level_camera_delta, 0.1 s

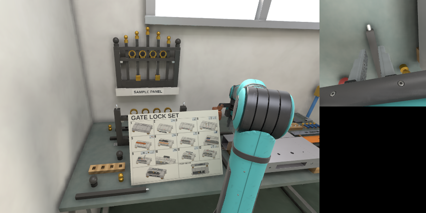R 453 554 864, -1 100 0, 7 0 -100, 22. Base. Camera 615, 1 44 90, 100 -3 0

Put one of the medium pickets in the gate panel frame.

R501530500500500500500 B500500500
